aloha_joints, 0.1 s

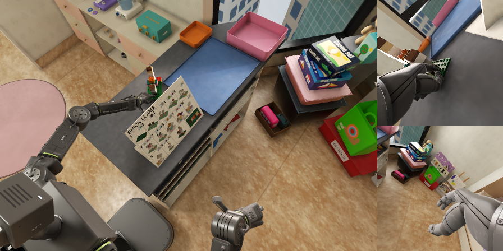R joints 153 77 -135 111 77 -81 57, 482 -418 360, 0 1 -100, 89 -45 0, 44, tips 12 11 104, 20 68 105, 5 68 106, -8 34 55, -18 33 50. L joints 76 38 -119 50 48 -22 67, 685 391 6, 14 14 -98, -97 -16 -16, 0, tips 28 -66 79, 24 -92 102, 4 -34 54, -8 -32 49, -18 -31 46. Torso joints 720. Base. Camera 336 -344 1157, 30 33 -89, 66 -75 -6
[1.331, 0.655, -2.069, 0.864, 0.839, -0.381, 1.166, 0.00, 0.028, -0.066, 0.079, 0.024, -0.092, 0.102, 0.004, -0.034, 0.054, -0.008, -0.032, 0.049, -0.018, -0.031, 0.046, 2.666, 1.348, -2.349, 1.935, 1.338, -1.410, 0.990, 0.55, 0.012, 0.011, 0.104, 0.020, 0.068, 0.105, 0.005, 0.068, 0.106, -0.008, 0.034, 0.055, -0.018, 0.033, 0.050, 0.720, 0.000, 0.000, 0.000]

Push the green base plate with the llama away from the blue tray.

[1.330, 0.666, -2.066, 0.884, 0.816, -0.381, 1.179, 0.00, 0.028, -0.066, 0.080, 0.024, -0.092, 0.102, 0.004, -0.034, 0.054, -0.009, -0.031, 0.050, -0.018, -0.031, 0.046, 2.665, 1.346, -2.349, 1.933, 1.339, -1.409, 0.990, 0.55, 0.012, 0.010, 0.104, 0.020, 0.068, 0.105, 0.005, 0.068, 0.106, -0.008, 0.033, 0.055, -0.017, 0.033, 0.049, 0.720, 0.000, 0.000, 0.000]
